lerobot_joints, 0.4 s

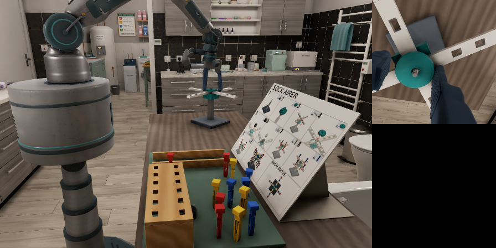R joints -2 52 81 2 53 -67, 653 32 184, -10 3 -99, -92 38 11, 63. Torso joints 337. Base. Camera -20 -1060 413, 43 85 -31, 89 -46 -1
{"j1.pos": -2.3, "j2.pos": 52.2, "j3.pos": 81.0, "j4.pos": 2.2, "j5.pos": 52.5, "j6.pos": -66.6, "grip.pos": 70, "t1.pos": 337.5, "forward.pos": 0.0, "left.pos": 0.0, "turn_left.pos": 0.0}

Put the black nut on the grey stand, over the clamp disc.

{"j1.pos": -1.7, "j2.pos": 48.7, "j3.pos": 82.6, "j4.pos": 1.7, "j5.pos": 54.6, "j6.pos": -65.3, "grip.pos": 70, "t1.pos": 337.5, "forward.pos": -0.1, "left.pos": 0.0, "turn_left.pos": 0.0}
